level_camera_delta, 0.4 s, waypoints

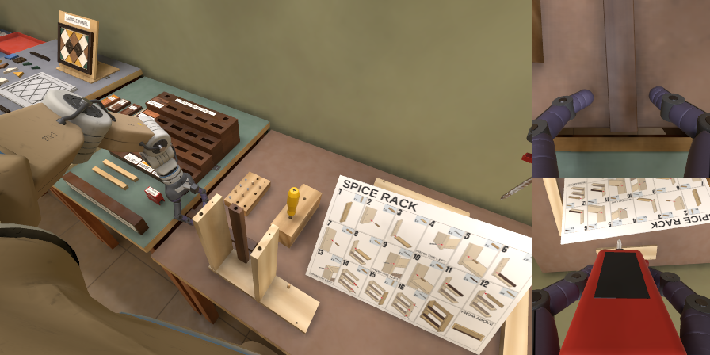R 361 207 225, 11 97 21, -80 -4 60, 34, tips 0 -27 145, 0 24 146. L -217 678 457, 29 94 -17, -49 0 -87, 52, tips 0 34 146, 0 -34 146. Base. Camera 713, 0 74 67, 100 0 0

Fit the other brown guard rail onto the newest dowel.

R500499499500500500485t500539481i500448463 L500518500501500500499t500500500i500501500 B500500500
